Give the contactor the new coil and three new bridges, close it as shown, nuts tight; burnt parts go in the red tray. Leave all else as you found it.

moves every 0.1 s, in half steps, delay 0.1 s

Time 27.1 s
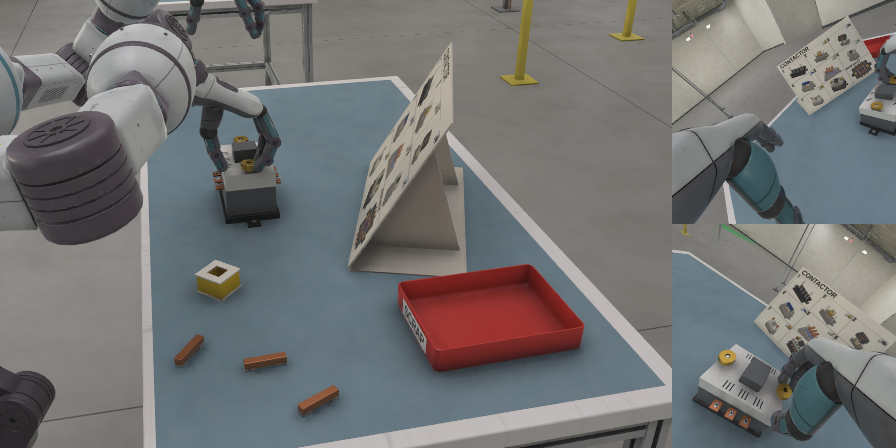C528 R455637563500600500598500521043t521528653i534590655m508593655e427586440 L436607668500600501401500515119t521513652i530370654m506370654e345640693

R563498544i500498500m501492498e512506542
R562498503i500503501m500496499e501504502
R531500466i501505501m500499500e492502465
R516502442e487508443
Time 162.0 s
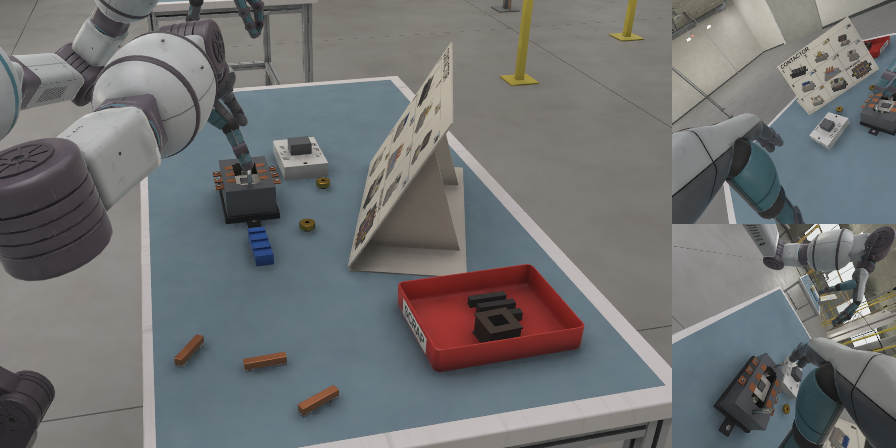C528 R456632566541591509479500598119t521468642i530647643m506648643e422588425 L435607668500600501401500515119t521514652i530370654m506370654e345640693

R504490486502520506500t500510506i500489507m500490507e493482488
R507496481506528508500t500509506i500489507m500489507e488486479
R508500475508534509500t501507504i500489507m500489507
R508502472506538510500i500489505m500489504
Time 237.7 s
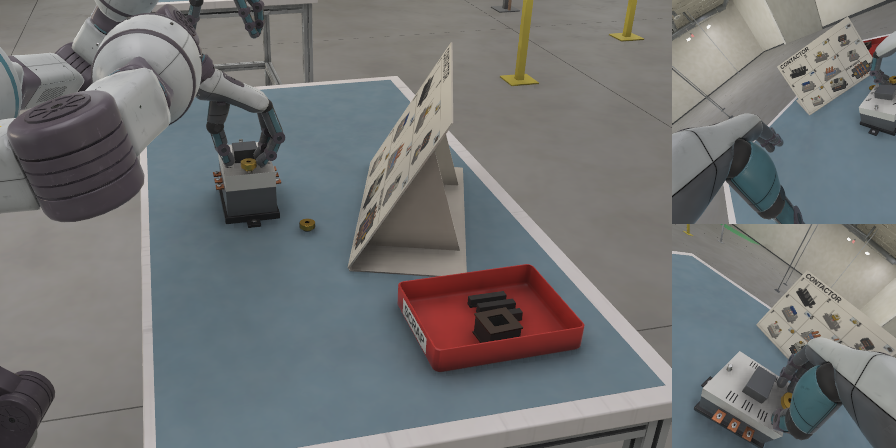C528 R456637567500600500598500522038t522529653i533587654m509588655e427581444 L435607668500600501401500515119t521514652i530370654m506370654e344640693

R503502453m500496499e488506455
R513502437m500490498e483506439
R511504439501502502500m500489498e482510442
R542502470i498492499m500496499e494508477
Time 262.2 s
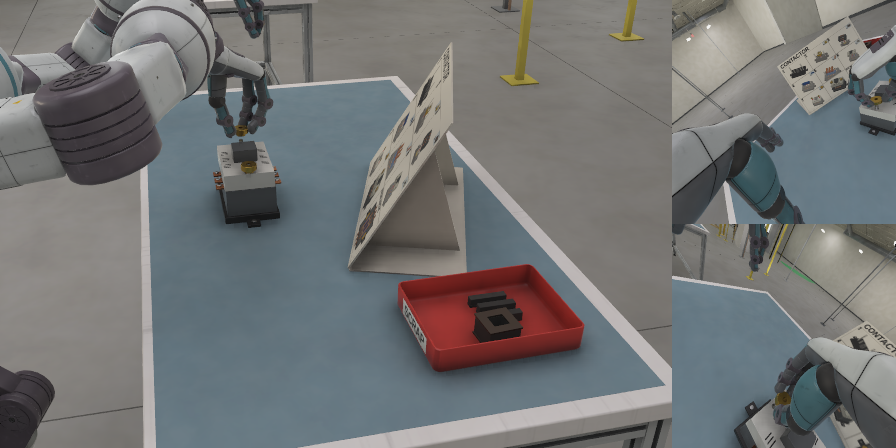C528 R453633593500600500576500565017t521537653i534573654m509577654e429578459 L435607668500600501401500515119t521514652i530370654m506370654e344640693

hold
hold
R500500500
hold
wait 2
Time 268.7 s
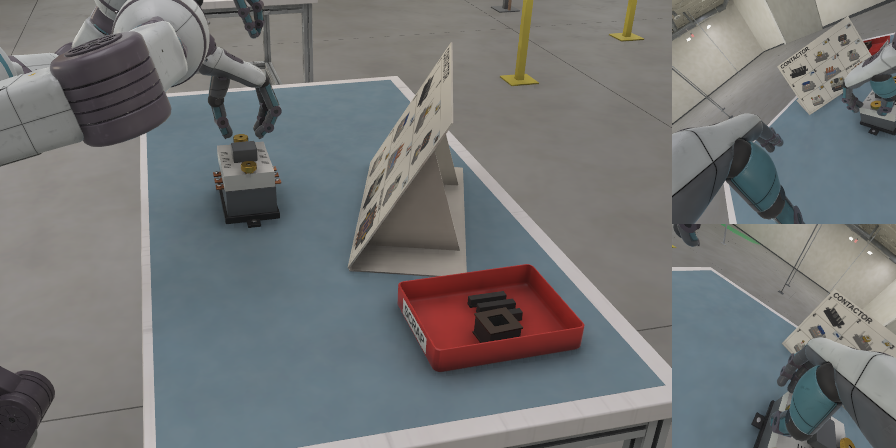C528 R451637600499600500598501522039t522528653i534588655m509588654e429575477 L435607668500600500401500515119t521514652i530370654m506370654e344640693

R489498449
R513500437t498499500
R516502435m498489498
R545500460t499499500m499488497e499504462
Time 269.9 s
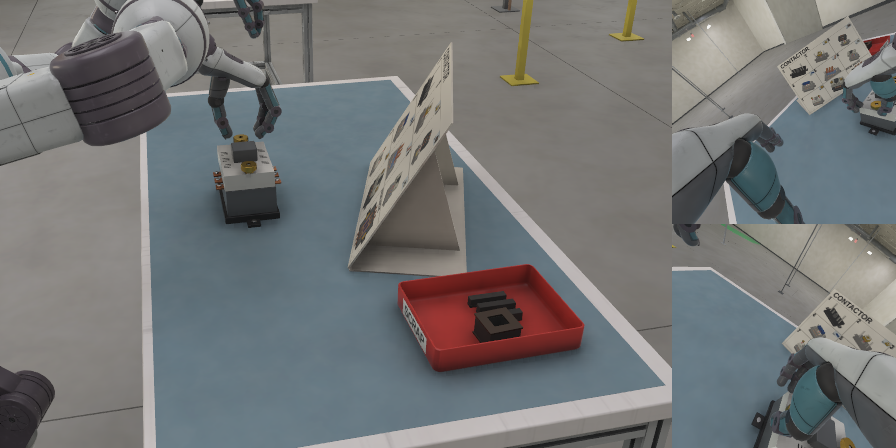C528 R451637600499600500598501522039t522528653i534588655m509588654e429574477 L435607668500600500401500515119t521514652i530370654m506370654e344640693

R489498449
R513500437
R516502435t499499500m498490498e497498440
R545500460m499488498e498500460
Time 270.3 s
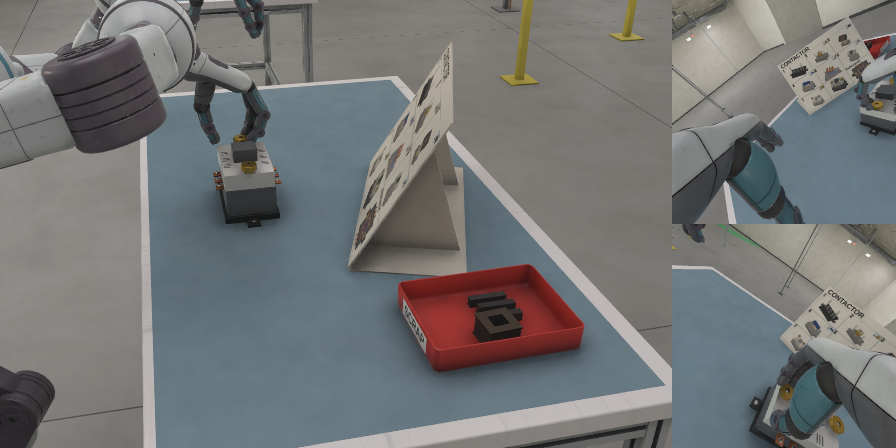C528 R448637591500600501597500522044t522528653i535592655m509594656e429574470 L436607668500600500401500515119t521514652i530370654m506370654e344640693

R576500488i497492499m500495499
R556502523i498495499m500499500
R513504547i500499500m500502500
R489502561
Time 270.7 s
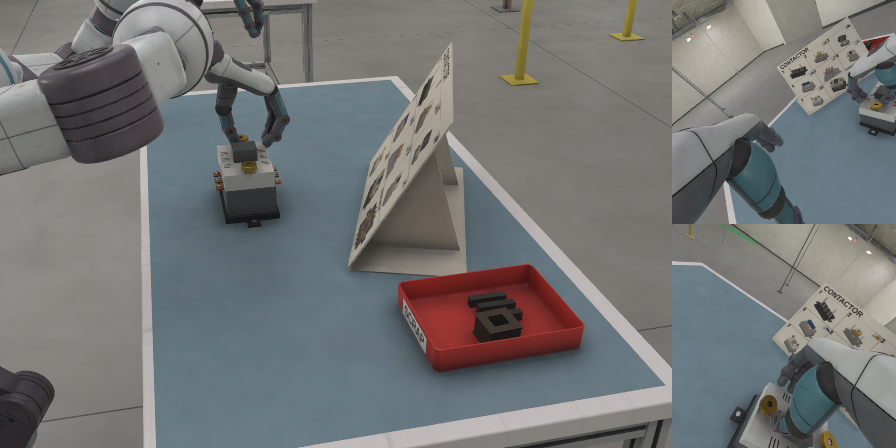C528 R458637590499600500598501522040t519526653i533587654m509586654e429575466 L435607667500600501401500515119t521514652i530370654m506370654e344640693

R485498563m500502500e499494561
R454498541t509509500e497488539
R424500509t506509499e495482512
R443500472t501502500e496486477
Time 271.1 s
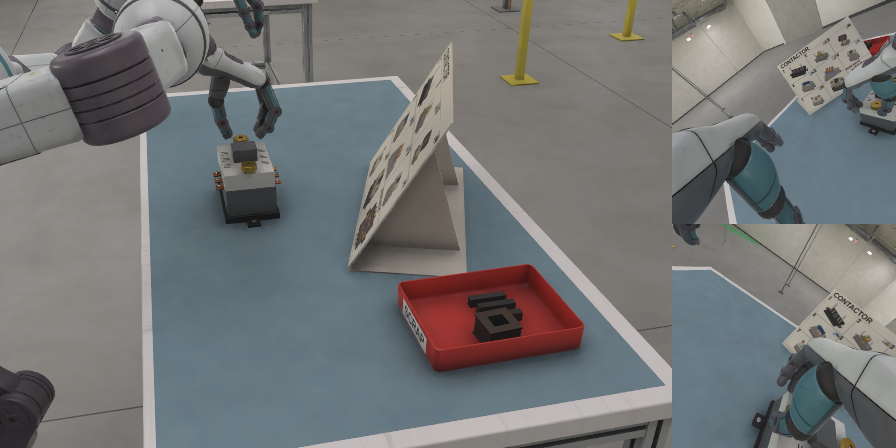C528 R451637600499600500598501522040t522527653i534588655m509588654e429574477 L435607668500600500401500515119t521514652i530370654m506370654e344640693

R490498454t499500500e499498459
R513500460e500502466
Rt499499500m498490498e500502482
Rm499489498
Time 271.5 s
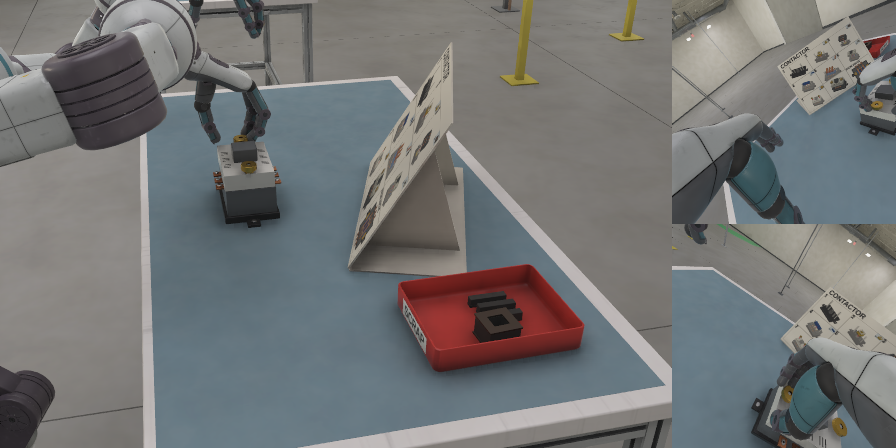C528 R448637593500600501597500522042t522529653i534587655m510596656e429573471 L436607668500600500401500515119t521514652i530370654m506370654e344640693

Rm499489498
Rm499488498
R496500485m499487497
R493500461m500486497
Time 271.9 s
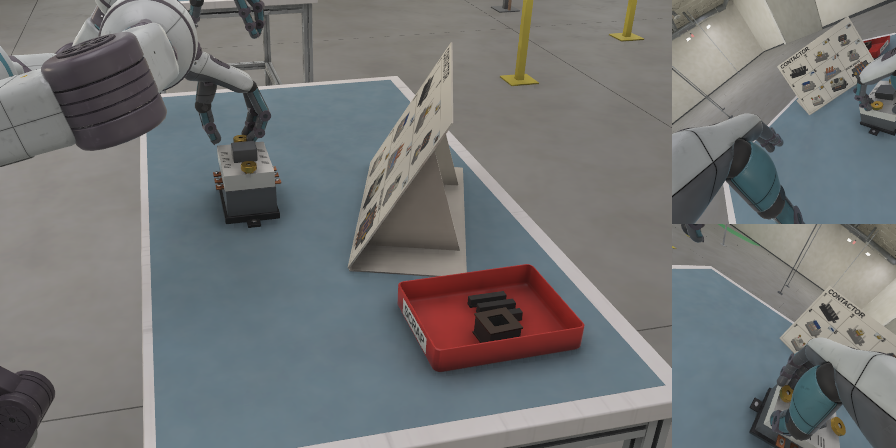C528 R448637593500600500598500522042t522528653i534588655m509594656e429573471 L436607668500600500401500515119t521514652i530370654m506370654e345640693

R518500456m500486496
R563502476i498494499m500489497e502512477
R572502508i497490498m500502500e503510510
R535502536i499497499m500508502e503502534
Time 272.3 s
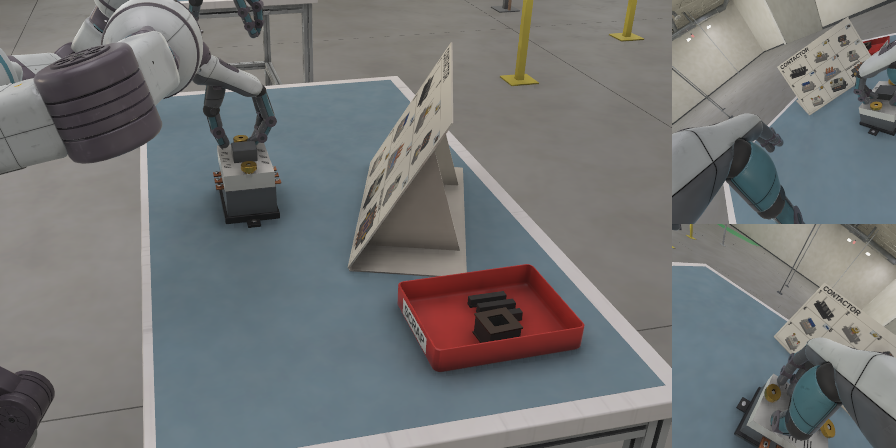C528 R455637588500600501597500522034t522528653i534588655m509577652e429574465 L435606667500600501401500515119t521514652i530370654m506370654e344640693

R498502554i500500501m500509502
R490498563i501501501
R471500553t507507500
R435502526t506510499e496488527
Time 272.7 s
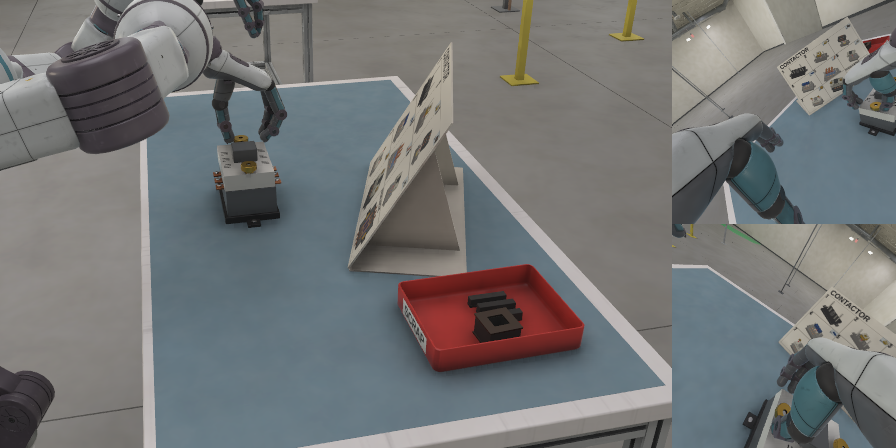C528 R456637597499600500598501522045t519522654i534588655m509587654e429575474 L435606667500600501401500515119t521514652i530370654m506370654e345640693

R429502489t502504500e495482494
R468498459t500501500
R504498442t499499500
R512502430t499499500
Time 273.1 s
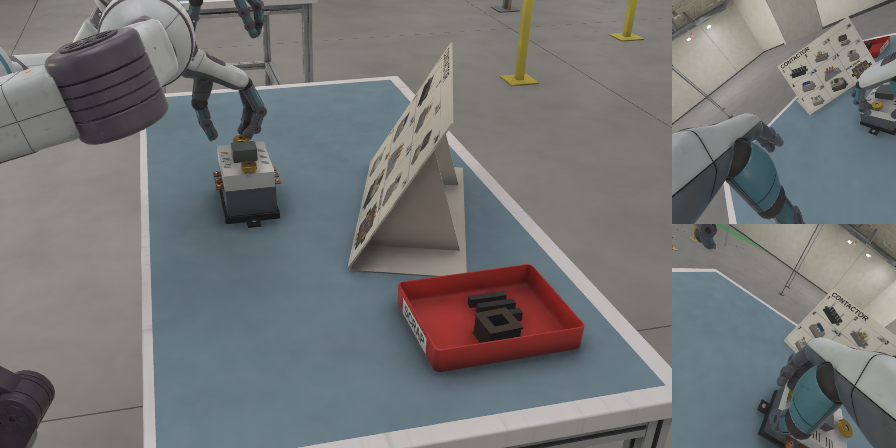C528 R446637596501600501597499523043t522529653i534587655m511597656e429573475 L435607668500600500401500515119t521514652i530370654m506370654e344640693

R528502446m498488498e497500450
R566502473i498495499m499489498
R572502508i497491498m500498500
R535502536i499497499
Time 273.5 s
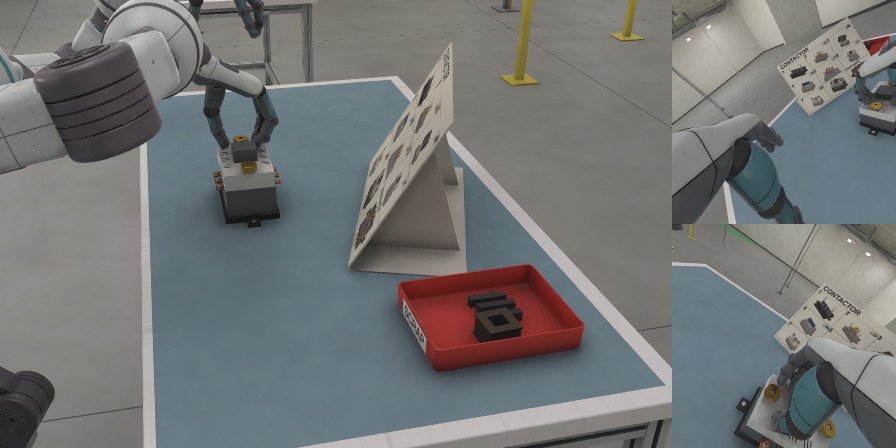C528 R455637587500600501598500522038t522528653i534589655m508585654e429574465 L435606667500600501401500515119t521514652i530370654m506370654e345640693

R498502557i499500500m501503501
R490498563i500501500e500496562
R471500553t508506500e497488552
R435502526t507509499
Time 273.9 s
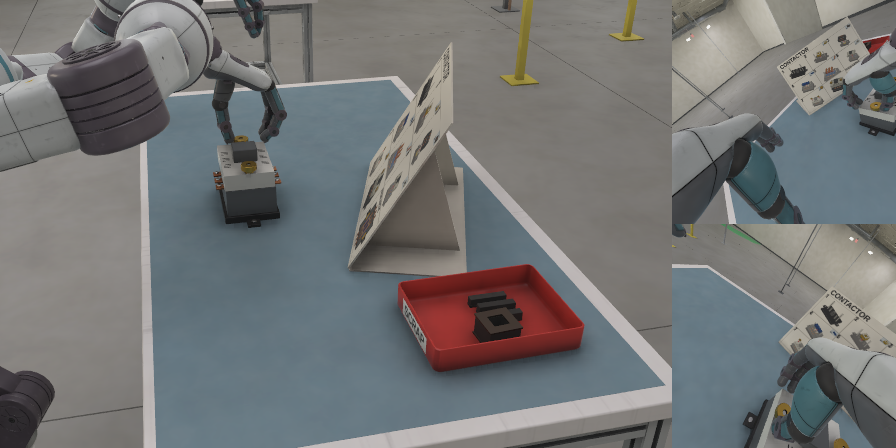C528 R456637597499600500598501522045t519522654i533588654m509588655e429576473 L435606667500600501401500515119t521514652i530370654m506370654e345640693

R429502489t503504500
R468498459t500501500
R507498442t499499500
R513502432m498493498e497498437
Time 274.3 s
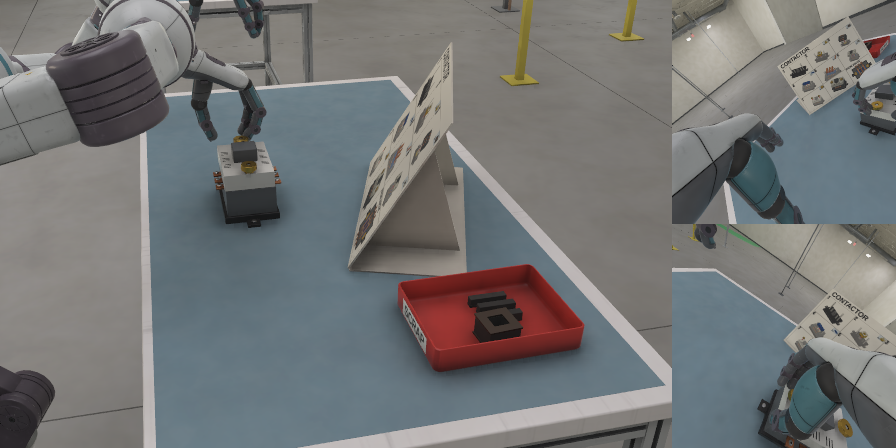C528 R446637596501600501597499523043t523529653i533588654m512597657e429574474 L435607668500600500401500515119t521514652i530370654m506370654e344640693

R528502446t499499500m497488497e497500450
R566502473m498490497e501508476
R572502508i498491499m499498499
R535502536
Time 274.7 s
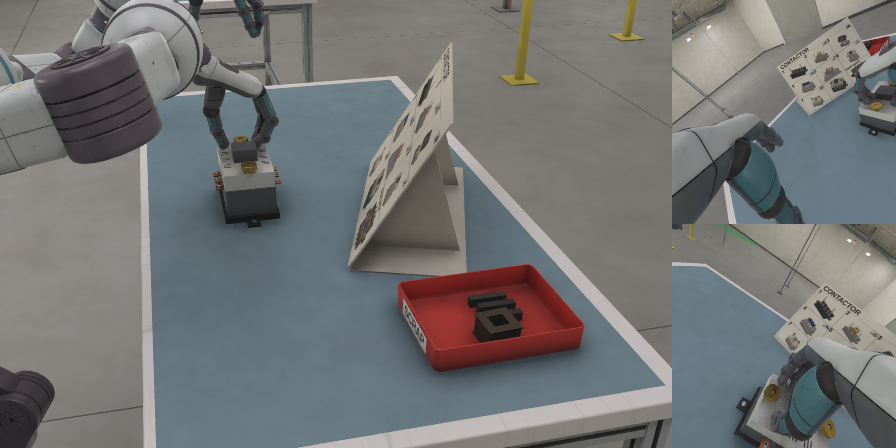C528 R455637587500600501598500522039t522527653i534589654m508586653e429574465 L435606667500600501401500515119t521514652i530370654m506370654e345640693

R498500557i500499500m501502501
R490498563i500501500m501502501
R471500553t508506500e498492554
R435504526t507510499e495482528
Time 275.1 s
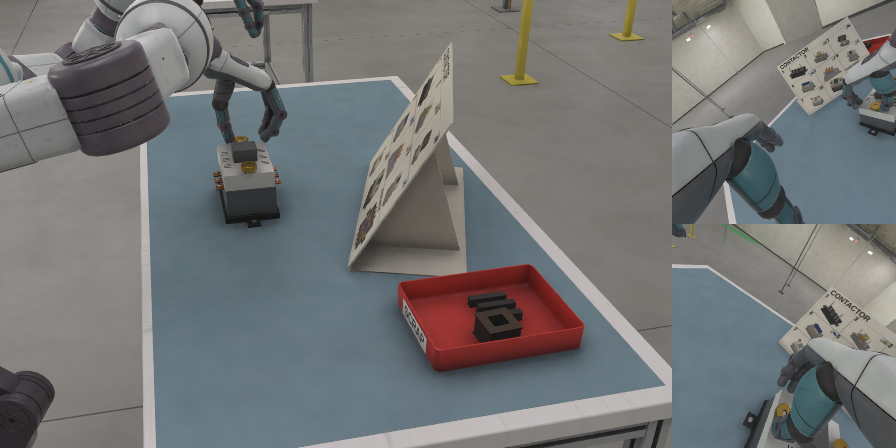C528 R456637597499600500598501522045t519522654i533587654m509588654e429576473 L435606667500600501401500515119t521514652i530370654m506370654e345640693

R429502489t503504500
R468498459t500501500
R507498442t499499500
R513502432m498492498
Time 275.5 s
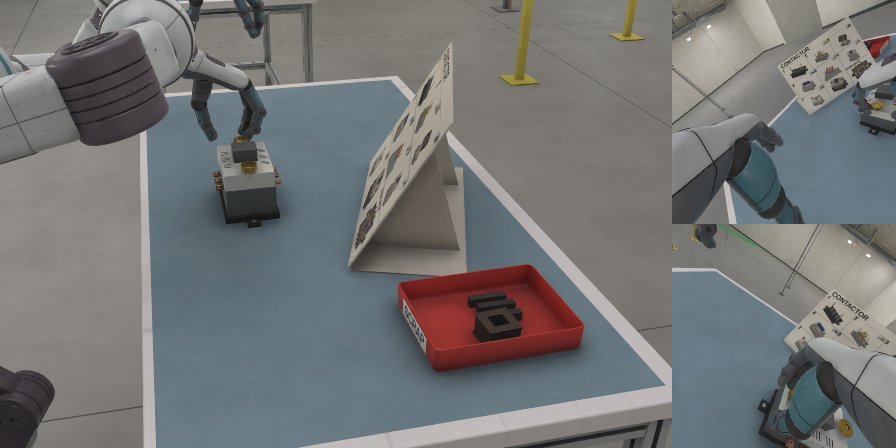C528 R446637596501600501597499523043t523529653i533588654m511597656e429573475 L435607668500600500401500515119t521514652i530370654m506370654e344640693

R528502446t499499500m497488497e497500450
R566500473m498488497e501508476
R574500504i497490499m500497499e502506509
R535502536i500497500m500501501e504506536
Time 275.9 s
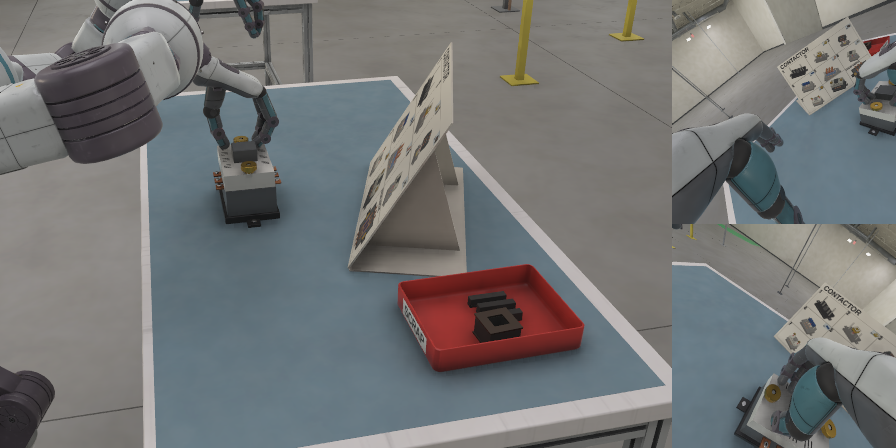C528 R455637587500600500598500522039t522528653i534589654m508585653e429574465 L435606667500600501401500515119t521514652i530370654m506370654e345640693

R498500557i500499500m501503501e502500553
R490498566e502502561
R471498553t508506500i500501500e498494551
R434500527t509511500e496488527
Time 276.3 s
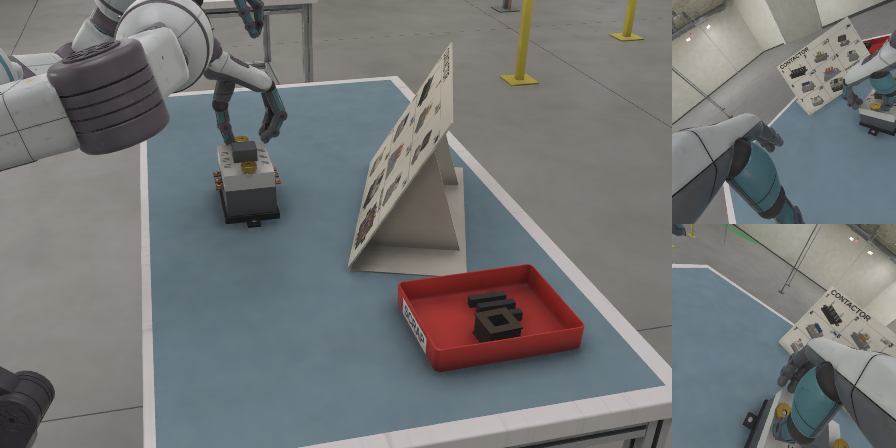C528 R456638597499600500597501522045t518521653i533587654m509588654e429575473 L435606667500600501401500515119t521514652i530370654m506370654e345640693

R429500489t503505500e496486493
R468500459t500501500
R507498442t498499500
R513502429
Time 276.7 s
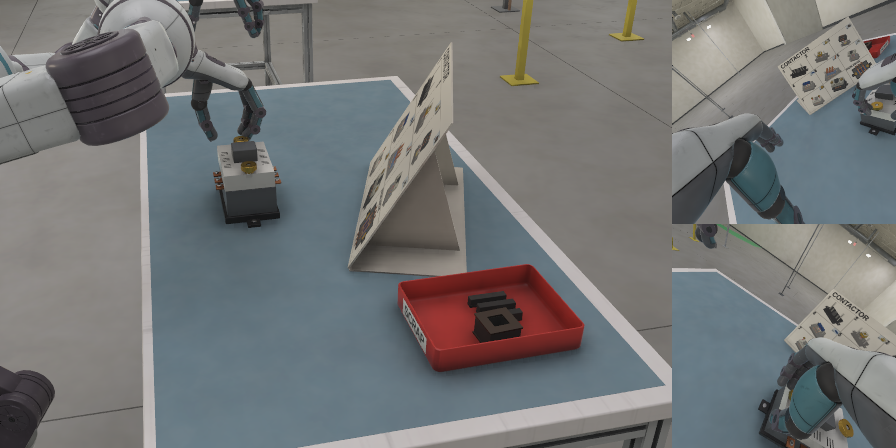C528 R446637596501600501597499523043t523529653i533588654m512596656e429573475 L435607668500600500401500515119t521514652i530370654m506370654e344640693

R529502442m497487497e498502447
R568502469i498497500m498487497e499504474
R575500500i496491499e503508503
R534500534i499497500m500500501
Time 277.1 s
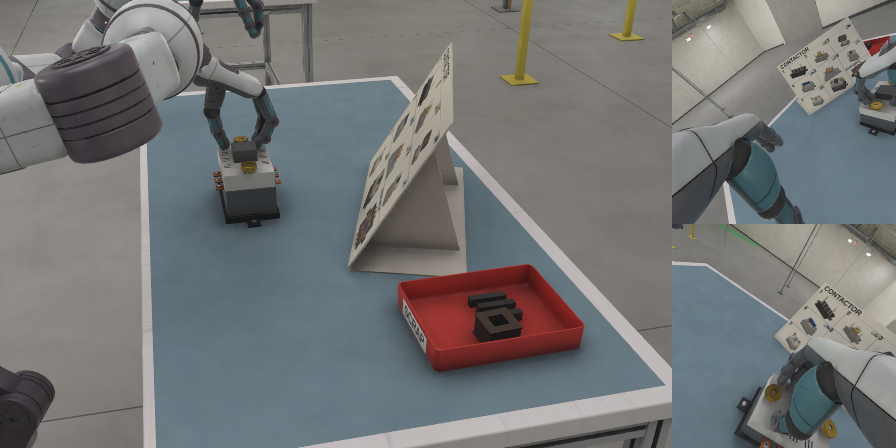C528 R455638587500600501597500522038t521528653i534589655m509585653e429575465 L435606667500600501401500515119t521514652i530370654m506370654e345640693

R498502557m501503501
R490500566i500501500
R485500544t511502501
R472504498t520507501m500501500e498492494
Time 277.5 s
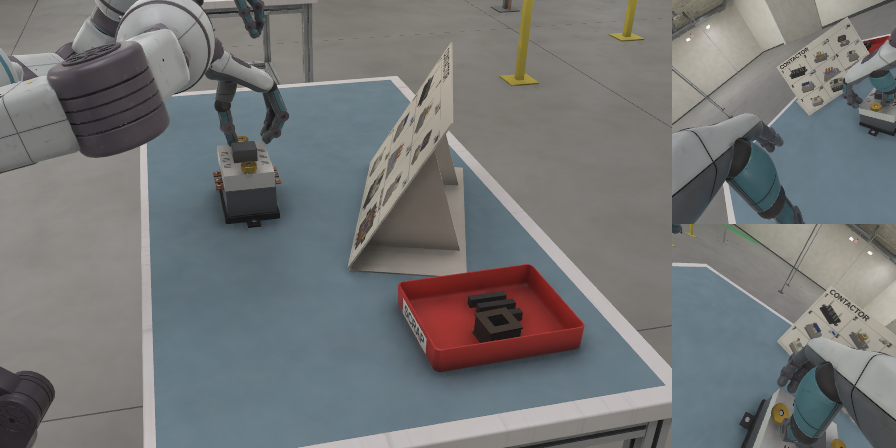C528 R456637596499600500597501522047t509520653i533588654m509588654e429576473 L435606667500600501401500515119t521514652i530370654m506370654e345640693

R475508464t513509500
R485502466t502502500
Rt498500500
Rt496499500
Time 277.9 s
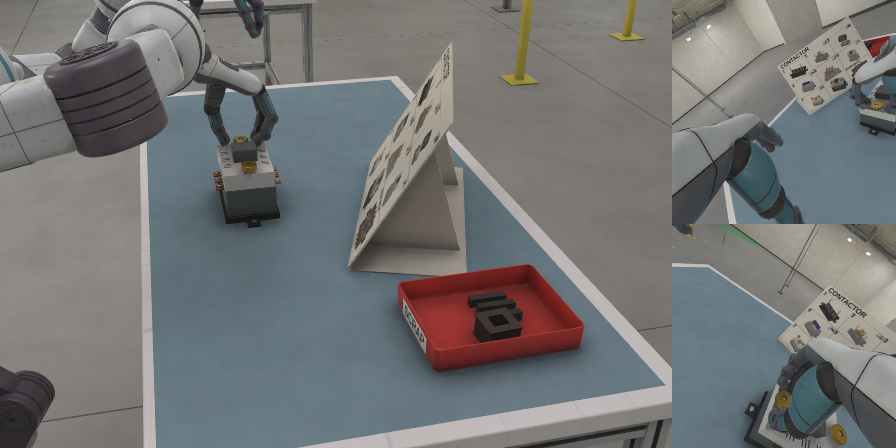C528 R452638592500600501598500522039t525529653i533588654m509588654e429575470 L435606667500600501401500515119t521514652i530370654m506370654e344640693

hold
hold
hold
hold
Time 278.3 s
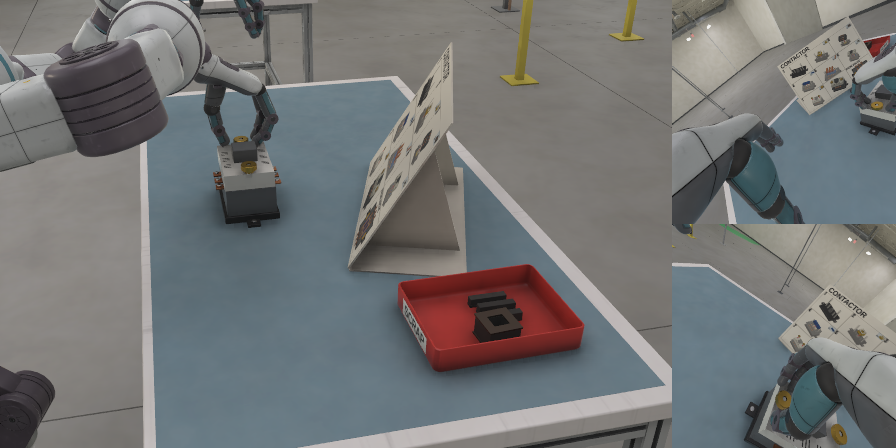C528 R452638593500600500598500522039t522528653i533588654m509588654e429575470 L435607668500600500401500515119t521514652i530370654m506370654e344640693

R500500497
hold
hold
hold
R500500500500484500500t499503500i500497500m500497500
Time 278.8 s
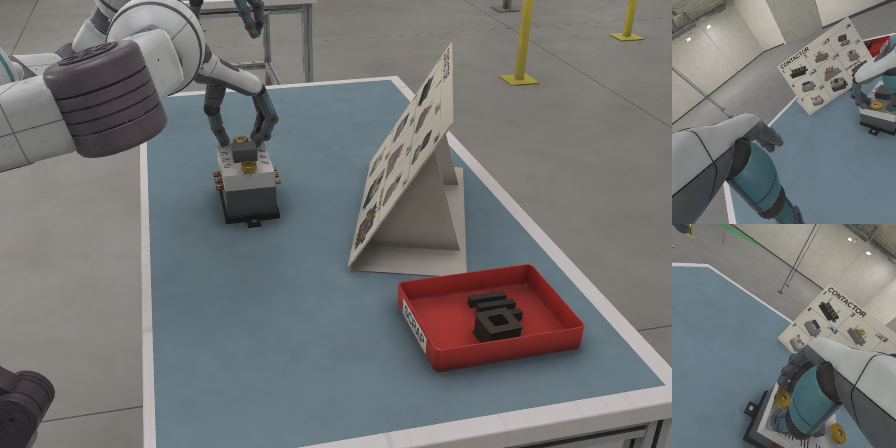C528 R452638592500600500598500522039t522528653i533588654m509588654e429575470 L435607668500600501401500515119t521514652i530370654m506370654e344640693

R500500500500468500500t499505500i500496500m500495500
R502500499500460500500i500496500m500495500e501514467
R502500499502464499500t500504500i500496500m500495500
R500500500502474499500t500504500i500496500m500495500
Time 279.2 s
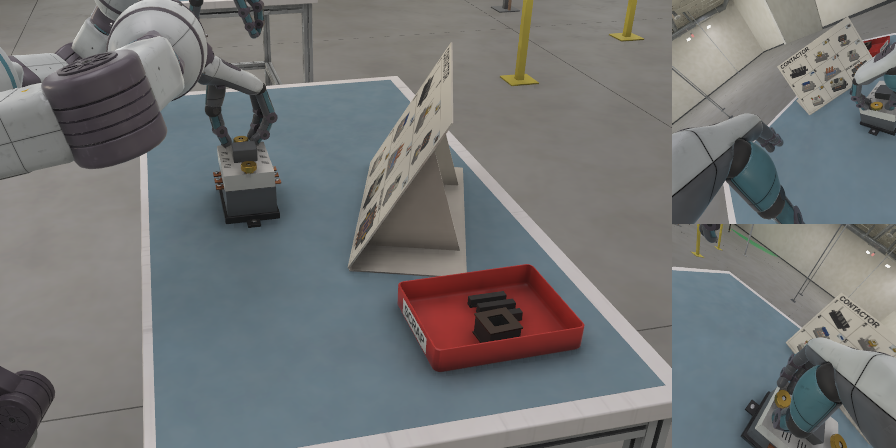C528 R452638592500600500592500538031t521532653i533585654m509584654e429577466 L435607668500600500401500515119t521514652i530370654m506370654e344640693

Rt500504500i500496500m500495500
Rt500504500i500496500m500495500
R500500500501504502500t500504500i500496500m500495500
R500500500500518500500t500499500i500496500m499500500
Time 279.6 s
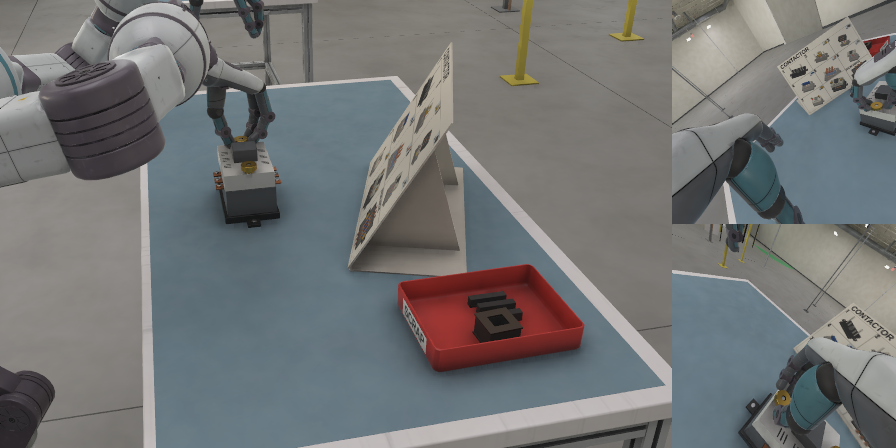C528 R452638592500600500587500549022t521536653i533580654m509578655e430579462 L435607668500600500401500515119t521514652i530370654m506370654e344640693

R500500500500532500500t500499500i500496500m500501500
R498500501500538500500t501507498i500498499m500496498e497478537
R500500500500540500500t502517496i499494498m500491497
R500500500498540501500t501515496
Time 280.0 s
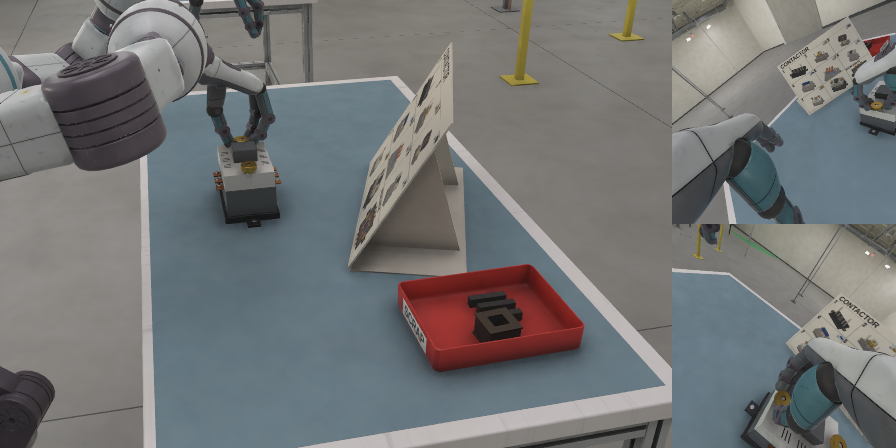C528 R452638592500600501595500532020t521537653i534577655m509578655e429577467 L435607668500600501401500515119t521514652i530370654m506370654e344640693

R500500500497540500500t502517496i499493498m499491497
R502500499497540500500t504519494i498492497m499490496e495482544
R502500499499540498500t506522493i498490497m499488495
R500500500500540500500t507525491i498489496m499487494
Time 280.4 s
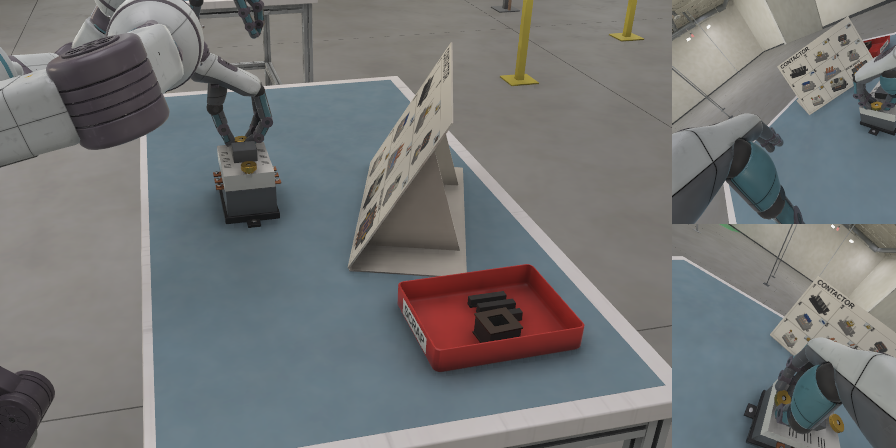C528 R452638592500600500600500505017t518539653i534576654m509577655e429574475 L435607668500600501401500515119t521514652i530370654m506370654e344640693

R501500502500540500500t508528490i498488496m499486494
R501500502498540501500t509529490i498487496e494492546
R503500503497540500500t510528490
R501500502499540498500t511528490
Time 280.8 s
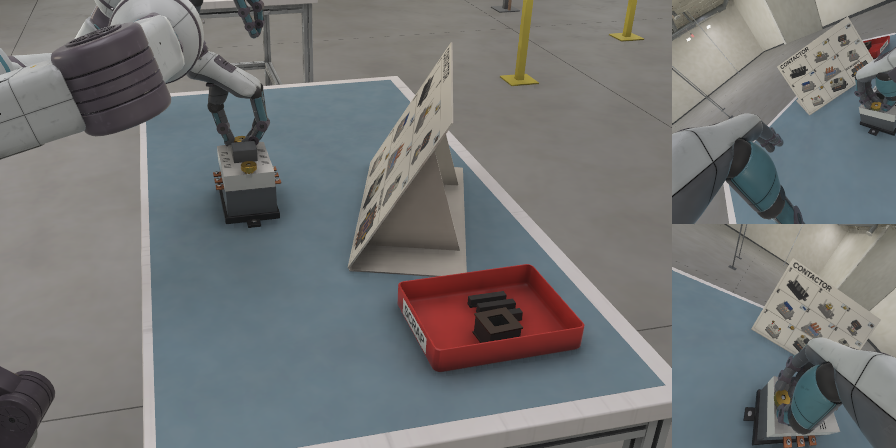C528 R452638592500600501597501478014t516540652i534576654m508574654e428573483 L435607668500600501401500515119t521514652i530370654m506370654e345640693

R501500502500538500500
R503500500500526500500t514528490
R502500499
R500500497500506500500
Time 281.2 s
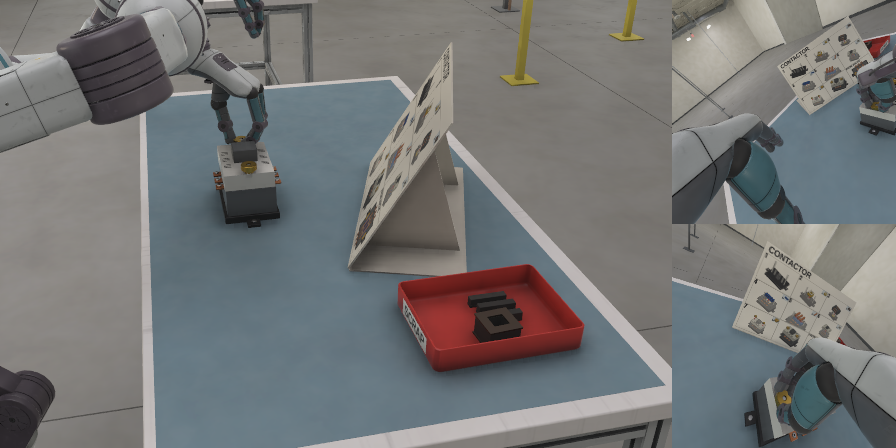C528 R452638593500600500590500457014t517540652i535574654m510576654e427572490 L435607668500600501401500515119t521514652i530370654m506370654e345640693

hold
hold
R502500496t506515496i498495498m499492497
R502498496t499500500i500499500m500499500
Rt500499500i500501500m500501500
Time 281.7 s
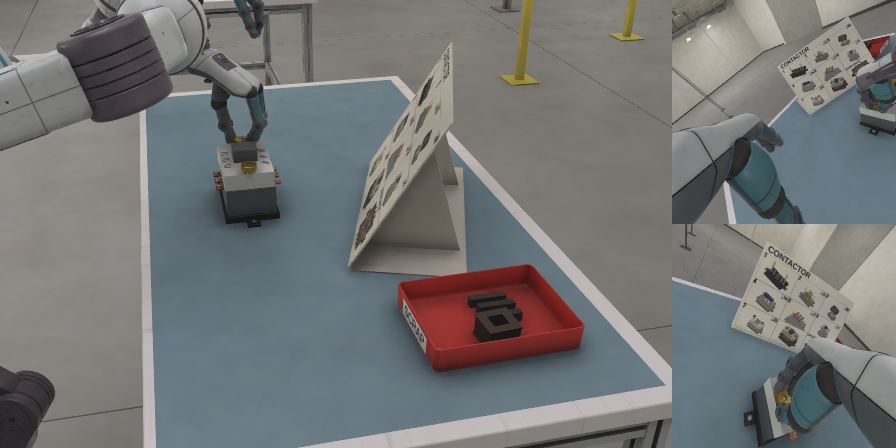C528 R452638593500600499590499456015t518540652i535574654m510576655e427572491 L435607668500600500401500515119t521514652i530370654m506370654e345640693

R502494496
R502478496t501500500i500501500m500502500
R502458496t501500500i500501500e492472496
R499436496t501496500i500504500m499506499e478436495
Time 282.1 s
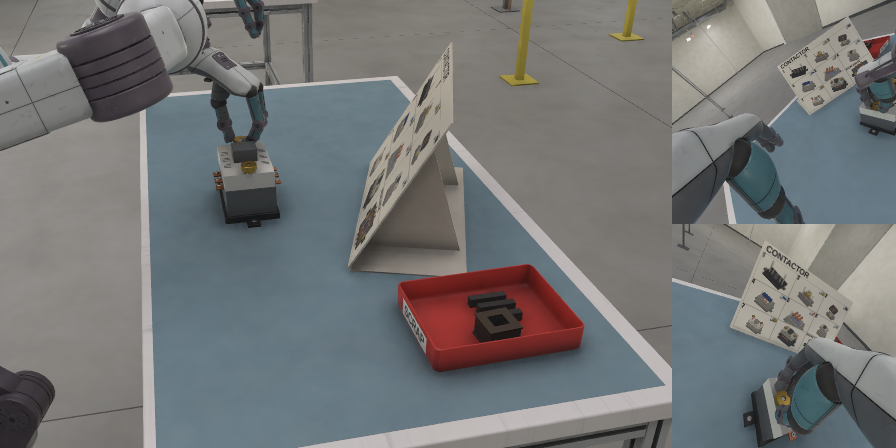C528 R452637593500600499589499455018t518538653i535576654m510577655e427572491 L435607668500600500401500515119t521514652i530370654m506370654e345640693

R493428498t502492500i499509500m499508499e470422499
R479430494t502489500i499512500m499510499e475438492
R467438489t502488500i499512500m500511500
R448440478t502488500i499512500m500511500e476446478
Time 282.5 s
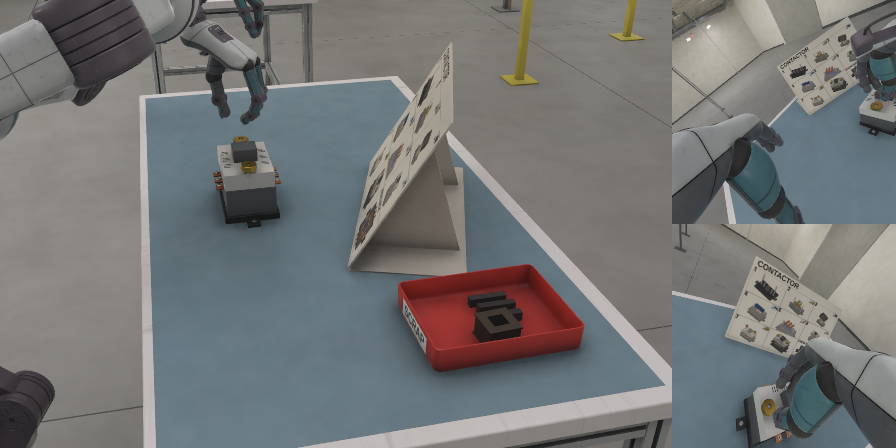C528 R450623592500600500589500454033t520531653i534584654m509585654e422559490 L435606668500600501401500515119t521514652i530370654m506370654e345640693

R434436471t501489500i500511500m500511500e463422474
R422428466t501489500i500511500m500511500e456416472
R418428467t500489500i500511500m500511500e446410472
R423432470t500488500i500512500m500511500e448420473
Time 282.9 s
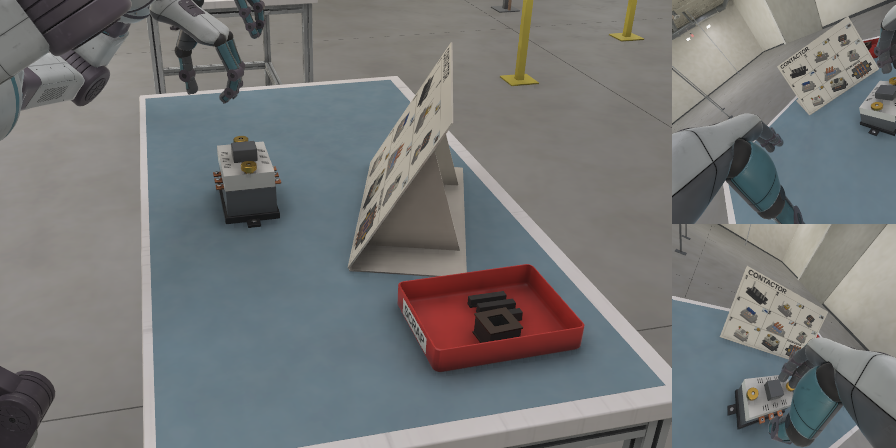C528 R438610586501600501589500454061t521517653i534599654m509599654e416546484 L435607668500600500401500515119t521514652i530370654m506370654e345640693

R433440473t500490500i500509500m500509500e459440477
R451460479
R466478484
R482504491
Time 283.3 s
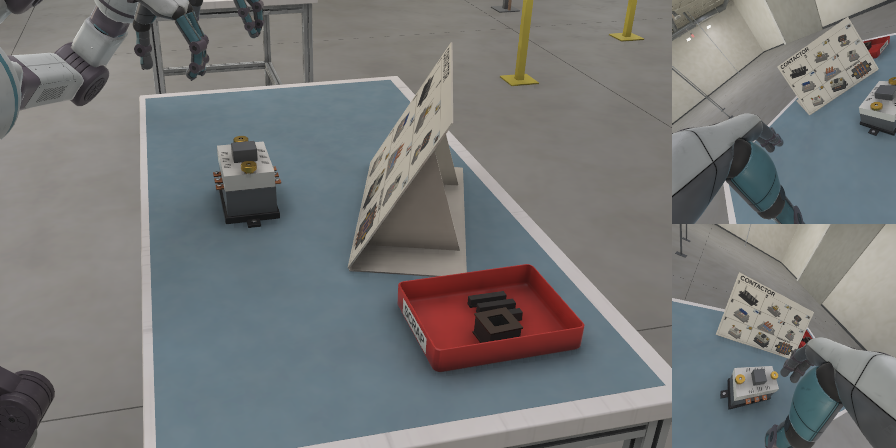C528 R424598581501600501589499454085t521505653i534611654m509611654e408533479 L435606668500600500401500515119t521514652i530370654m506370654e344640693

R493520498
hold
R501508502
hold
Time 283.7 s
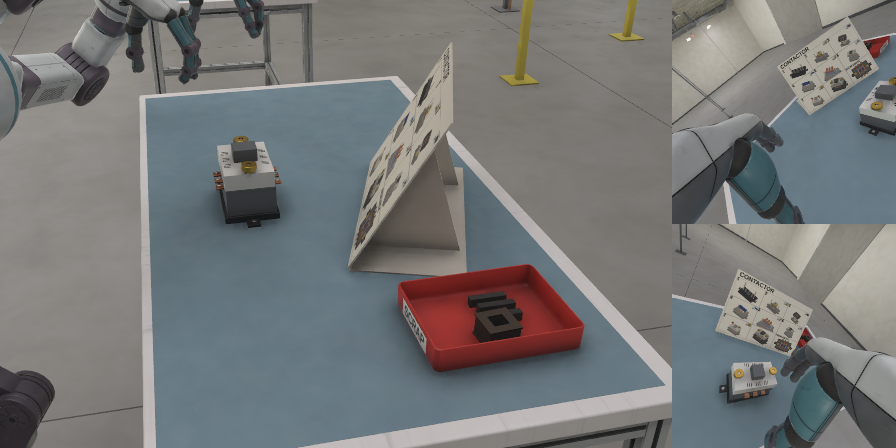C528 R422600580500600500589500454087t521504653i534611654m509612654e408534479 L435607668500600500401500515119t521514652i530370654m506370654e344640693

hold
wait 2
R500502503
hold
hold
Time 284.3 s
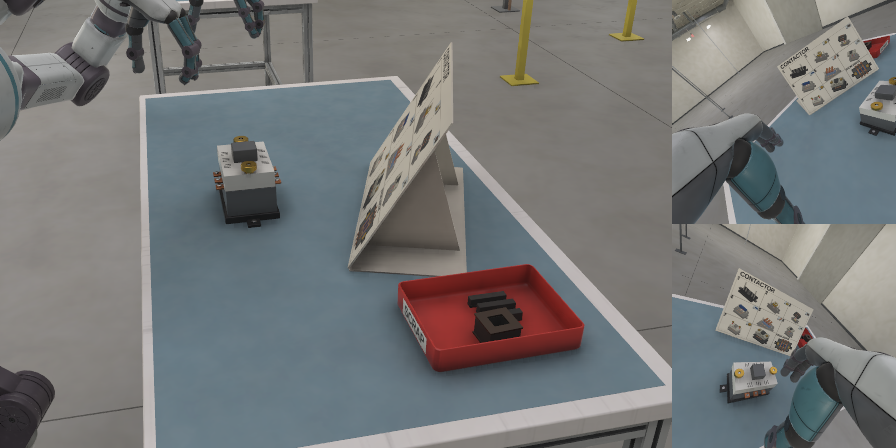C528 R422600580500600500589500454087t521504653i534611654m509612654e408534479 L435607668500600501401500515119t521514652i530370654m506370654e344640693

hold
hold
hold
hold
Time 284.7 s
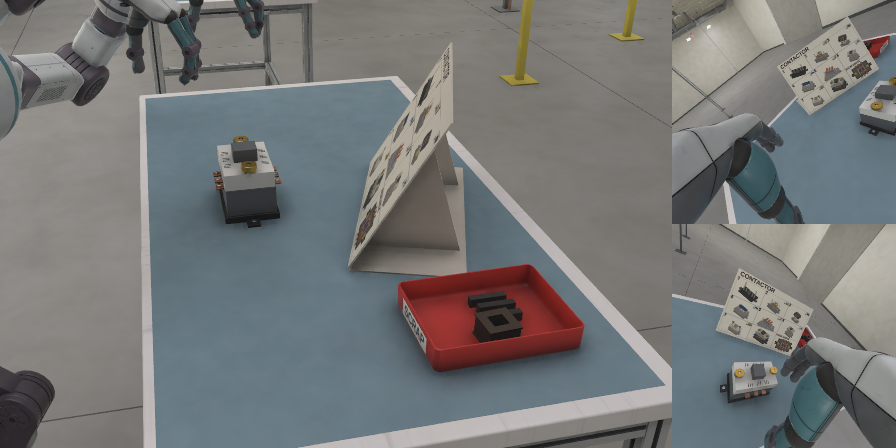C528 R422601580500600500589500454087t521504653i534611654m509612654e408534479 L435607668500600501401500515119t521514652i530370654m506370654e344640693

hold
hold
hold
hold
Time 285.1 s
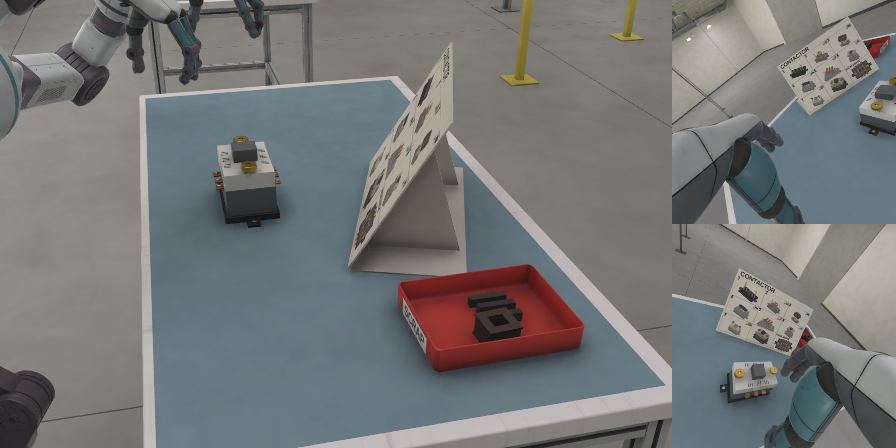C528 R422601580500600500589500454087t521504653i534611654m509612654e408534479 L435607668500600501401500515119t521514652i530370654m506370654e344640693

done
